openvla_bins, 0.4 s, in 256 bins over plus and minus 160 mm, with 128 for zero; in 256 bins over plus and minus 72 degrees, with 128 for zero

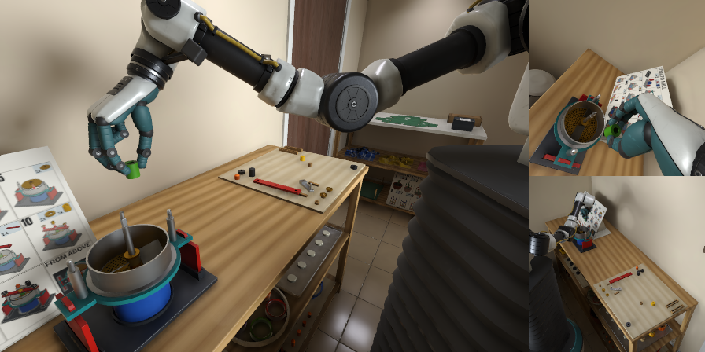R -222 -21 420, -2 91 42, -67 30 -68, 14, tips 15 32 124, 24 61 125, 6 62 125, -10 42 56, -22 42 51. Base. Camera 425, 2 -91 -41

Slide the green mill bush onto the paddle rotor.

129 127 128 128 128 128 0 128 128 128 128 128 128 128 128 128 128 128 128 128 128 128 129 140 135
